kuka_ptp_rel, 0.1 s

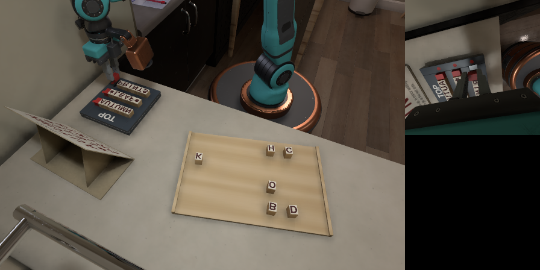R joints 54 9 100 0 70 -129, 455 -550 849, 0 0 -100, -96 27 0, 20. Camera 1045 -190 1363, -61 -8 -79, -15 99 2

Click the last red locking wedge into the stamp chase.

PTP_REL {A1 0.05, A2 -0.02, A3 0.04, A4 0.01, A5 -0.02, A6 -0.05}
GRIP(0.0)
